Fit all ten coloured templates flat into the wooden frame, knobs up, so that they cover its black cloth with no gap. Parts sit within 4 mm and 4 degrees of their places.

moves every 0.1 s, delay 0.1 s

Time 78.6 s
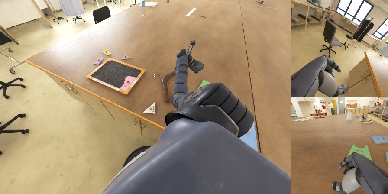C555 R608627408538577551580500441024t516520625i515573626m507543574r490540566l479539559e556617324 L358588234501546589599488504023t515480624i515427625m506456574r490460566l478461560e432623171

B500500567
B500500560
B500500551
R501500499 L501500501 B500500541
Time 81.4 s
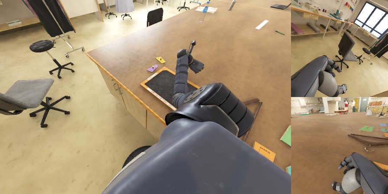C555 R608627408538577551580500441024t516520625i515573626m507543574r490540566l479539559e555617324 L358588234501546589599488504023t515480624i515427625m506456574r490460566l478461560e431623172

L500500502 B500500460
R502500499 B500500453
B500500446
B500500440
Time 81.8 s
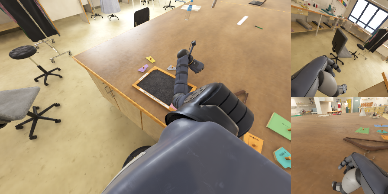C555 R608627408538577551580500441024t516520625i515573626m507543574r490540566l479539559e556617323 L358588235501546589599488504023t515480624i515427625m506456574r490460566l478461560e432623172

R500500500 L500500501 B500500434
B500500430
R501500499 B500500426
B500500422
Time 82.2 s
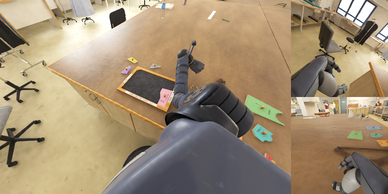C555 R609627408538577551580500441024t516520625i515573626m507543574r490540566l479539559e559617322 L358588235502546589599488504023t515480624i515427625m506456574r490460566l478461560e430623174

B500500419
B500500418
R501500500 B501500417
L500500500 B501500416
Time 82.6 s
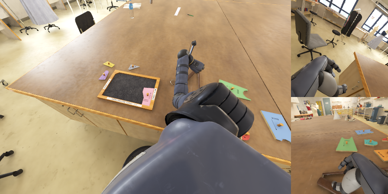C555 R609627408538577551580500441024t516520625i515573626m507543574r490540566l479539559e556617323 L358588235502546589599488504023t515480624i515427625m506456574r490460566l478461560e432623172

B500500417
B500500419
B500500421
B500500424
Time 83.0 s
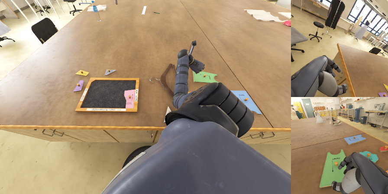C555 R609627408538577551580500441024t516520625i515573626m507543574r490540566l479539559e559617322 L358588235501546589599488504023t515480624i515427625m506456574r490460566l478461560e430623174

R499499500 B500500428
B500500433
B500500438
B500500444
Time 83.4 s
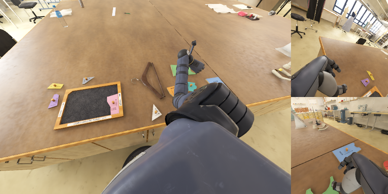C555 R609627408538577551581500441024t516520625i515573626m507543574r490540566l479539559e558617322 L358588235501547589599488504023t515480624i515427625m506456574r490460566l478461560e430623173

R499500500 L500500499 B500500451
B500500458
L500500499 B500500465
L500500499 B500500472
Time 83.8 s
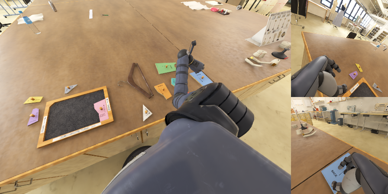C555 R609627408538577551581500441024t516520625i515573626m507543574r490540566l479539559e556617323 L358588235501547589599488504023t515480624i515427625m506456574r490460566l478461560e432623171

R499500500 B500500481
L500500499 B500500489
R498499501 L500500498
hold
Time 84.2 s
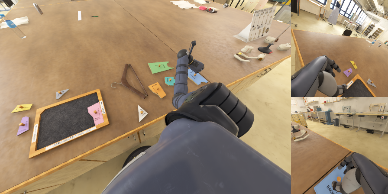C555 R608627408538577551581500441024t516520625i515573626m507543574r490540566l479539559e556617323 L358588234501547589599488505023t515480624i515427625m506456574r490460566l478461560e432623171

hold
hold
R503514499
R506526497500501500500
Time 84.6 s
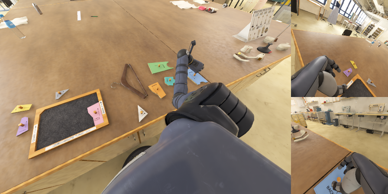C555 R608627408538577551580500441024t516520625i515573626m507543574r490540566l479539559e556617324 L358588234501546589599488504023t515480624i515427625m506456574r490460566l478461560e432623171

R506526497
R505518498500501500500
R502510498
hold
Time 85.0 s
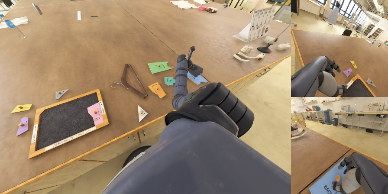C555 R610636407539577551580500440024t516520625i515573626m507543574r490540566l479539559e556618321 L358588234501546589599488504023t515480624i515427625m506456574r490460566l478461560e432623171

R500500500
R501500500
Rt500505500i500495500 L500500501
R502505500t500506500
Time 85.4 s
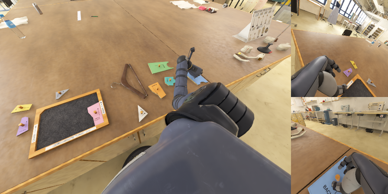C555 R611637407539577551580500439022t516521625i515572626m507543574r490540566l479539559e556619321 L358588234501546589599488504023t515480624i515427625m506456574r490460566l478461560e432623171

R502511500i500494500 L500500500
R502513500t499505500i500494500
R501512500t499505500i500494500
R500508500t499505500i500494500
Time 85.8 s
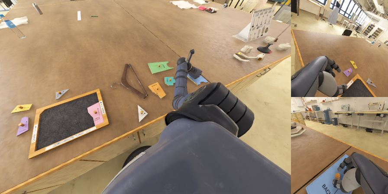C555 R612642407539577551580500439011t515528625i515565626m507543574r490540566l479539559e556619320 L358588234501546589599488504023t515480624i515427625m506456574r490460566l478461560e432623171

R499505500t500505500i500494500
R500501500t500505500i500494500
Rt500505500i501494500
Rt500501500i501495500
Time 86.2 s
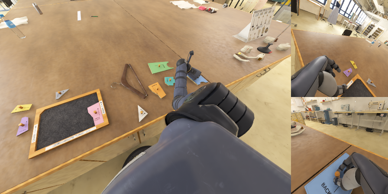C555 R611643407539577551580500439004t515532625i516559626m507543574r490540566l479539559e556619320 L358588234501546589599488504023t515480624i515427625m506456574r490460566l478461560e432623171

Rt501506498i501494498
Rt501510496i501491496m500500497r500500498l500500498
R500499500t502514495i502488495r500500497l501500497
R500491500m500500497r500500497
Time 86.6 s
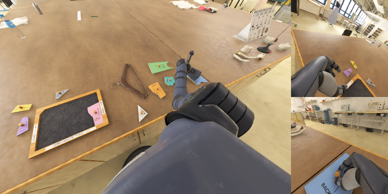C555 R611644407539577551580500439002t515533624i516557626m507544572r490540564l479539557e556619320 L358588234501546589599488504023t515480624i515427625m506456574r490460566l478461560e432623171

R498481499m500500497r500500497l501501498
R491470496500499500500t501512497m500500497r500500497l500500498
R482466491500497500500t501510498i501490497m500500497r500500497l500500498e497505494
R467474483500490500500t502511497i502489496m500500497r500500497l500500498e494514479
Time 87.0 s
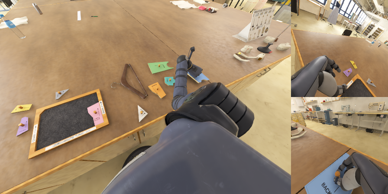C555 R609634406538577551580500440002t515534624i516557626m507544569r490540561l479540555e555619320 L358588234501547589599488505023t515480624i515427625m506456574r490460566l478461560e432623171

R457486477500483500500i502488496m500500497r500501497l500501498e491521464
R458494478500478500500t502512496m500500497l500501498e495521458
R463498481500476500500m500500497l500501498e501517459
R459501481500477500500r500501499e499514460
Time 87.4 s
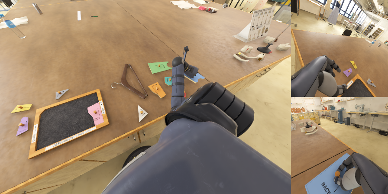C555 R590628397521577561595500468002t515534624i516558626m507544565r490541557l478541552e553628303 L358588234501546589599488505023t515480624i515427625m506456574r490460566l478461560e432623171

R452501480500479500500m500501498l500501499e505510462
R447500482500479500500e518505468
R445500483500479500500r499501499e525501476
R445500486500480501500e515501482
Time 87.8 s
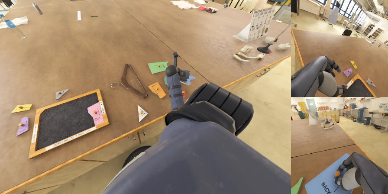C555 R567628389501577564600499499002t515534624i516558626m507545563r490542557l478542551e559631289 L358588234501546589599488504023t515480624i515427625m506456574r490460566l478461560e432623172

R444500490500480501500e505501488
R443500492500480501500e505500494
R443500491500481500500e508498500
R444500490500482500500e503499501
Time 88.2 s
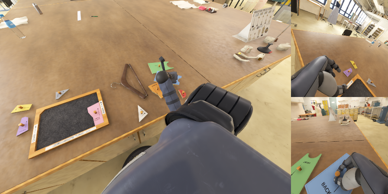C555 R542628384483577562596500527003t515534624i516558626m507545563r490542556l478542551e562631286 L358588234501546589599488505023t515480624i515427625m506456574r490460566l478461560e432623171

R445500489500482500500e495501500
R444500487500483501500e491502500
R444500485500483501500e490502500
R446499482500483500500e494501503
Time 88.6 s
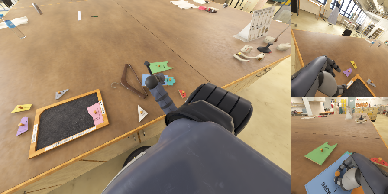C555 R517629378468577555586500551003t515534624i516558626m507545563r490542556l478542551e558631286 L358588234501546589599488505023t515480624i515427625m506456574r490460566l478461560e432623171

R447499479500483500500e498499507
R448500477500483500500e498498509
R448500476499483501500e493500506
R449500474499483501500e489501502
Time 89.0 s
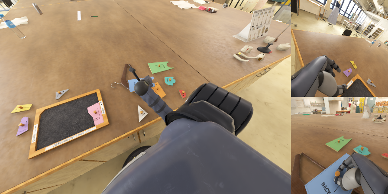C555 R496629369457577547573499568003t515534624i516558626m507545563r490542556l478542551e557631288 L358588234501546589599488505023t515480624i515427625m506456574r490460566l478461560e432623171

R450500472500482500500e487502500
R451500471500482500500e491500506
R452499470500482501500e494498514
R453499469500481501500e492498513
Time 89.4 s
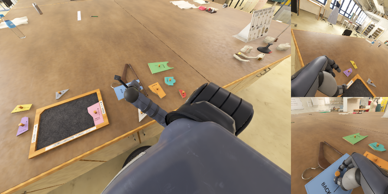C555 R474629357446577534553500585003t515534624i516558626m507545563r490542556l478542551e552632290 L358588234501546589599488505023t515480624i515427625m506456574r490460566l478461560e432623172

R454500468500480500500e487500507
R454500467500480500500e485500505
R453499466500479500500e486496515
R454499466499479501500e486494521
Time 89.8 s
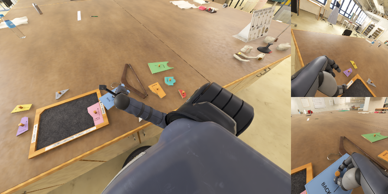C555 R453629341439577517526499596003t515534624i516558626m507545563r490542556l478542551e547631294 L358588234501546589599488505023t515480624i515427625m506456574r490460566l478461560e432623171

R454500467499478500500e483495516
R453500468500478500500e479494516
R452499468500478501500e477490524
R451499469499478501500e474487528
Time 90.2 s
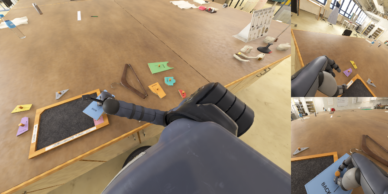C555 R433629326436577497495499600003t515534624i516558626m507545563r490542556l478542551e539629301 L358588234501546589599488505023t515480624i515427625m506456574r490460566l478461560e432623171

R450499472499478500500e470484528
R449499474500478500500e466483520
R448499475500479500500e464484512
R446498475499479501500e461484507
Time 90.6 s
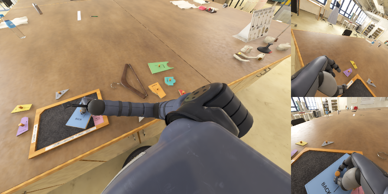C555 R408629311442577475459500591002t515534624i516558626m507545563r490542556l478542551e521621312 L358588234501547589599488505023t515480624i515427625m506456574r490460566l478461560e432623171

R445498476499479501500e458481504
R445499477500480500500e456477502
R446499477500481500500e455472502
R446500477499480501500e454462507
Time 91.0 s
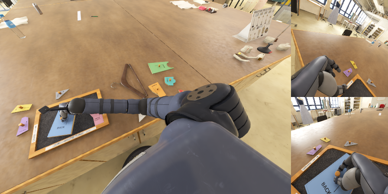C555 R385629300453577458434500575002t515534624i516558626m507545563r490542556l478542551e502611313 L358588234501547589599488505023t515480624i515427625m506456574r490460566l478461560e432623171

R449502479499480501500e454453509
R458507484500486501500e460458502
R469512489500493501500e469470493
R483509495e482484493
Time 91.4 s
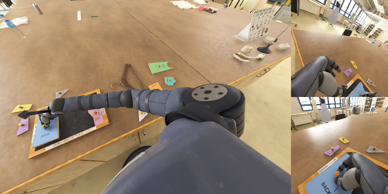C555 R367633291463577448419500559003t515534624i516558626m507545563r490542556l478542551e485594314 L358588234501547589599488505023t515480624i515427625m506456574r490460566l478461560e432623171

hold
hold
hold
R500506500e499498500
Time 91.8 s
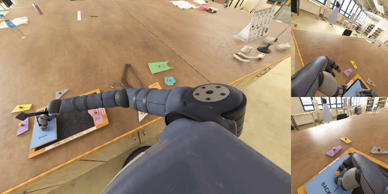C555 R366633291462577448419500559002t515534624i516558626m507545563r490542556l478542551e484593313 L358588234501547589599488505023t515480624i515427625m506456574r490460566l478461560e432623171

R499511499e497496500
R499508500e498497500
Re499499500
R501499500
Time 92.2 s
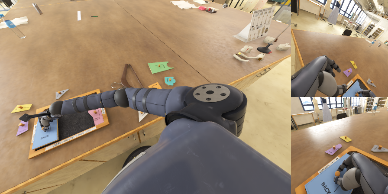C555 R365637291462577448419500559002t515534624i516558626m507545563r490542556l478542551e483592313 L358588234501546589599488505023t515480624i515427625m506456574r490460566l478461560e432623171

hold
hold
R500502500501498501500
R499504499501497502500t501511497i502487495r500501499e499497502
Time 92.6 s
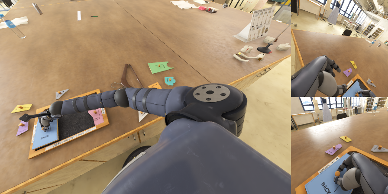C555 R365637291462577448419499558002t515534624i516558626m507545563r490542556l478542551e483592313 L358588234501546589599488504023t515480624i515427625m506456574r490460566l478461560e432623171

R499505499e498495502
R500505501e498496501
R501506500e499497500
R501507499e498498499
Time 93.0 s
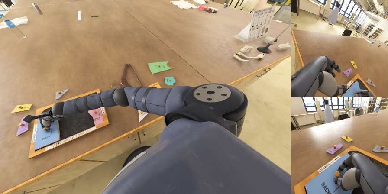C555 R365639291462577448418498557003t515533625i516557625m507545563r490543556l478542551e483591314 L358588234501546589599488504023t515480624i515427625m506456574r490460566l478461560e432623171

R500506498e497498498
R499503496e497497499
hold
R500500499
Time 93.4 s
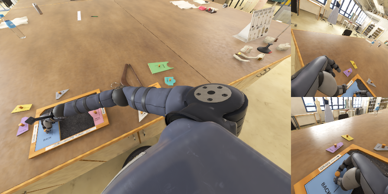C555 R365641290462576448418498557003t515533625i516557625m507545563r490543556l478542551e481589313 L358588234501546589599488505023t515480624i515427625m506456574r490460566l478461560e432623171

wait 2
R500500499e501504497
Re502510493
Re503514490
Re503515489
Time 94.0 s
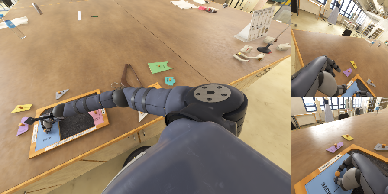C555 R365642290462577448418498557003t515534624i516557625m507545563r490543556l478542551e482591312 L358588234501546589599488504023t515480624i515427625m506456574r490460566l478461560e432623171

Re503515488
Re503514486
Re502513485
R500500500e501512485
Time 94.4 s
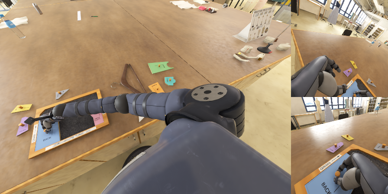C555 R365641290462577448418498557003t515534624i516557625m507545563r490543556l478542551e484599305 L358588234501546589599488504023t515480624i515427625m506456574r490460566l478461560e432623171

Re501508489
hold
hold
Rt502510497i502489496
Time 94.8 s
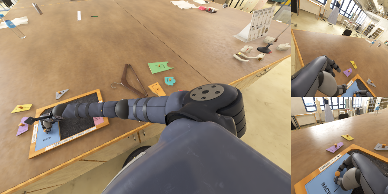C555 R365641290462577448418498557003t515534624i516557625m507545563r490543556l478542551e484601302 L358588234501546589599488504023t515480624i515427625m506456574r490460566l478461560e432623171

Rt501505499i501495499
R500500500500500501500t500499500i500501500e500498505
Rt500498500i500502500e500496507
R500499500t500497500i500502500
R500496501t500496500i500503500e500496506
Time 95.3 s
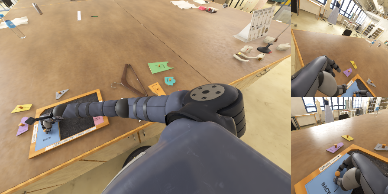C555 R365641290462576448418497557006t515532625i516560626m507545563r490543556l478542551e484600304 L358588234501546589599488504023t515480624i515427625m506456574r490460566l478461560e432623171

R501487501t500491500i499509500m500500502r500499502l500499501e500494512
R504478503t500490500i499513500m500499507r500498506l501498505e504492519
R519476511m500499505r500499505l500499503e517494535
R537480519500501499500m499499507r500499503l501499505e533500546
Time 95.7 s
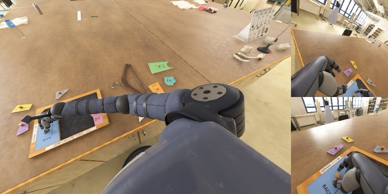C555 R366635291461576448418497557020t515522625i515570626m507544567r490541560l478540554e487597313 L358588234501546589599488504023t515480624i515427625m506456574r490460566l478461560e432623172

R549489525500503499500m499500505r500498504l501499504e545509544
R555496528500504499500m500500505e551514536
R557499529499504499500m500500502l500500502e556515528
R558499530499503500500m500500501r500500502e558513523
